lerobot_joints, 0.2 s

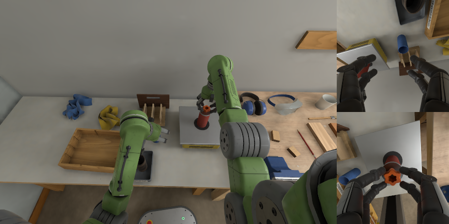R joints 8 6 90 1 40 -119 142, 566 -266 151, 0 0 -100, -34 -94 0, 28, tips 19 -23 146, 18 21 146, -18 23 146, -18 -22 146. L joints -28 -8 24 119 54 -140 -36, 446 5 167, 39 -21 -90, 46 89 0, 72, tips 19 44 146, 18 -44 146, -18 -44 146, -18 44 146. Torso joints 828. Base. Camera 107 -10 771, 59 -8 -80, -13 -99 0
{"right_j1.pos": 8.0, "right_j2.pos": 5.8, "right_j3.pos": 89.7, "right_j4.pos": 1.2, "right_j5.pos": 40.5, "right_j6.pos": -119.2, "right_j7.pos": 142.0, "right_grip.pos": 22, "right_thumb_x.pos": 19.0, "right_thumb_y.pos": -22.5, "right_thumb_z.pos": 145.9, "right_index_x.pos": 18.4, "right_index_y.pos": 21.4, "right_index_z.pos": 145.9, "right_middle_x.pos": -18.4, "right_middle_y.pos": 23.0, "right_middle_z.pos": 146.0, "right_ring_x.pos": -18.4, "right_ring_y.pos": -22.0, "right_ring_z.pos": 146.2, "left_j1.pos": -27.9, "left_j2.pos": -7.5, "left_j3.pos": 23.8, "left_j4.pos": 119.1, "left_j5.pos": 53.8, "left_j6.pos": -140.0, "left_j7.pos": -35.8, "left_grip.pos": 57, "left_thumb_x.pos": 19.0, "left_thumb_y.pos": 43.8, "left_thumb_z.pos": 146.2, "left_index_x.pos": 18.4, "left_index_y.pos": -43.9, "left_index_z.pos": 146.1, "left_middle_x.pos": -18.4, "left_middle_y.pos": -43.8, "left_middle_z.pos": 146.4, "left_ring_x.pos": -18.4, "left_ring_y.pos": 43.9, "left_ring_z.pos": 146.3, "t1.pos": 828.0, "forward.pos": 0.0, "left.pos": 0.0, "turn_left.pos": 0.0}

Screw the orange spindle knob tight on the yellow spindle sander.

{"right_j1.pos": 8.0, "right_j2.pos": 5.9, "right_j3.pos": 89.6, "right_j4.pos": 1.2, "right_j5.pos": 40.5, "right_j6.pos": -119.2, "right_j7.pos": 141.9, "right_grip.pos": 32, "right_thumb_x.pos": 18.0, "right_thumb_y.pos": -27.5, "right_thumb_z.pos": 145.9, "right_index_x.pos": 18.4, "right_index_y.pos": 27.9, "right_index_z.pos": 145.9, "right_middle_x.pos": -18.4, "right_middle_y.pos": 27.6, "right_middle_z.pos": 146.0, "right_ring_x.pos": -18.4, "right_ring_y.pos": -28.0, "right_ring_z.pos": 146.2, "left_j1.pos": -27.9, "left_j2.pos": -7.5, "left_j3.pos": 23.8, "left_j4.pos": 119.0, "left_j5.pos": 53.8, "left_j6.pos": -140.0, "left_j7.pos": -35.8, "left_grip.pos": 57, "left_thumb_x.pos": 19.0, "left_thumb_y.pos": 43.9, "left_thumb_z.pos": 146.2, "left_index_x.pos": 18.4, "left_index_y.pos": -44.2, "left_index_z.pos": 146.1, "left_middle_x.pos": -18.4, "left_middle_y.pos": -44.1, "left_middle_z.pos": 146.4, "left_ring_x.pos": -18.4, "left_ring_y.pos": 43.8, "left_ring_z.pos": 146.3, "t1.pos": 828.0, "forward.pos": 0.2, "left.pos": 0.0, "turn_left.pos": 0.0}
